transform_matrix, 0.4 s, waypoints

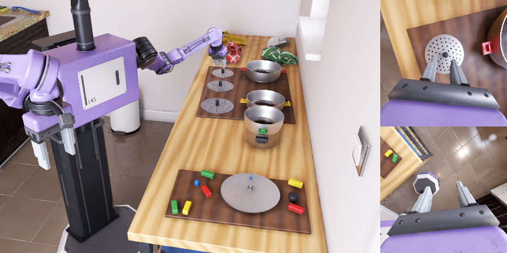R 483 -399 358, -1 0 -100, 8 -100 0, 60. L 11 868 71, -6 40 -91, 99 15 0, 34. Base. Camera 1181 -736 871, -56 64 -52, 75 66 0
right matrix: 0.996 0.084 -0.005 0.483 0.084 -0.997 0.001 -0.399 -0.005 -0.002 -1.000 0.358; gripper: 0.060
left matrix: -0.138 0.989 -0.056 0.011 0.904 0.149 0.401 0.868 0.405 0.005 -0.914 0.071; gripper: 0.034
base: 0.000 0.000 0.000

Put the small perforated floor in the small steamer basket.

left matrix: -0.126 0.990 -0.059 0.012 0.907 0.139 0.398 0.890 0.403 -0.003 -0.915 0.033
